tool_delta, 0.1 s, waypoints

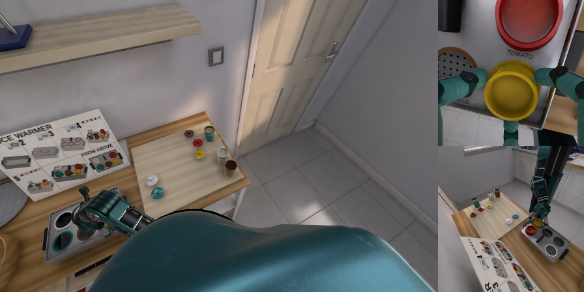R -429 665 127, -21 98 6, 97 20 11, 58, tips 0 -38 152, 33 19 152, -32 19 152. Base. Camera 1606, 0 82 58, 100 0 0

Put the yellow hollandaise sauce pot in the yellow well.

R500499498500500500502t500499500i500500500m499501500 B500500500
